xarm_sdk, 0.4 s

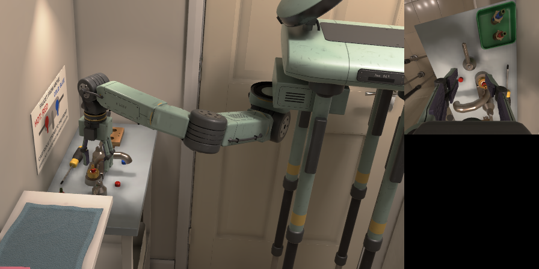R 726 143 117, 0 0 -100, 99 -14 0, 58. Camera 331 1394 954, 6 -87 -49, -99 -10 6
arm.set_servo_cartesian([726.3, 142.7, 116.8, 179.7, 0.1, 81.9])
arm.set_gripper_position(409)

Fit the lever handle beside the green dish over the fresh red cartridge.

arm.set_servo_cartesian([720.1, 153.4, 88.7, 180.0, 0.0, 95.0])
